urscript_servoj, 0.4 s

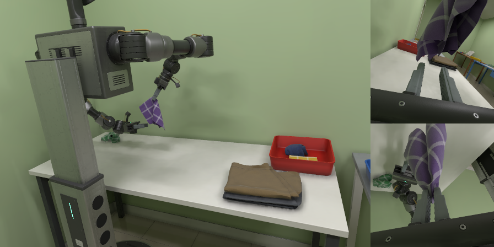R joints 86 24 -94 99 -64 24 39, 444 -48 347, -36 45 -82, -77 -64 0, 8. L joints 36 28 -92 65 13 59 53, 441 50 169, 2 -99 13, -99 0 12, 28. Torso joints 930. Base. Camera -743 -928 636, 83 48 -30, 48 -87 -8
servoj([1.5077, 0.4156, -1.6363, 1.7214, -1.1136, 0.4217, 0.6836]) # right
rq_move(235) # right
servoj([0.6285, 0.4963, -1.6009, 1.1289, 0.2221, 1.0223, 0.9176]) # left
rq_move(191) # left
set_torso([0.930])
set_base([0.000, 0.000, 0.0000])

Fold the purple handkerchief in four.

servoj([1.5748, 0.2923, -1.7386, 1.5673, -1.1969, 0.5841, 0.3727]) # right
rq_move(242) # right
servoj([0.6454, 0.4347, -1.6054, 1.0303, 0.1731, 1.0777, 0.9616]) # left
set_base([0.000, 0.000, -0.0003])
